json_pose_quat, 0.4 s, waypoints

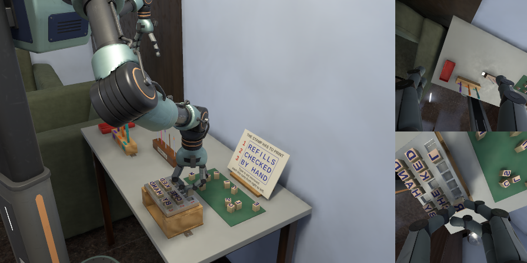R 207 -396 128, -2 3 -100, 70 -71 -3, 2, tips 0 -19 145, 12 12 145, -12 -12 128. L 656 237 375, 0 0 -100, 0 -100 0, 126, tips 0 75 145, 12 -74 147, -12 -74 147. Base. Camera -433 -934 733, 70 56 -44, 62 -78 -1
{"right": {"position": [0.207, -0.396, 0.128], "rotation": [0.017, -0.924, -0.381, 0.005], "gripper": 0.002, "thumb": [0.000, -0.019, 0.145], "index": [0.012, 0.012, 0.145], "middle": [-0.012, -0.012, 0.128]}, "left": {"position": [0.656, 0.237, 0.375], "rotation": [0.001, -1.000, 0.000, 0.001], "gripper": 0.126, "thumb": [0.000, 0.075, 0.145], "index": [0.012, -0.074, 0.147], "middle": [-0.012, -0.074, 0.147]}, "base": [0.000, 0.000, 0.000]}

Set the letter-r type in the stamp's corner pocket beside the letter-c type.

{"right": {"position": [0.207, -0.397, 0.110], "rotation": [0.014, -0.925, -0.381, 0.007], "gripper": 0.000, "thumb": [0.000, -0.012, 0.142], "index": [0.012, 0.006, 0.142]}}
